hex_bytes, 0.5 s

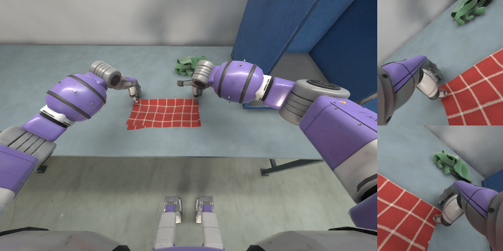R 36 499 428, 0 99 -12, 0 12 99, 33, tips 15 23 124, 21 72 125, 4 71 125, -13 72 122. L -261 498 428, 0 99 -12, 1 -12 -99, 34, tips 15 -23 124, 21 -71 125, 4 -72 125, -12 -67 122. Base. Head 0 62. Camera 1322, 0 88 47, 100 0 0

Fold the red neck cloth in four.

80291578C53E8027FEA1580182380F8057DD8057FF7F48088008008008026E3789ABF802803A028067F17FC80081080480680C8007FE7DE7FC800800800800800
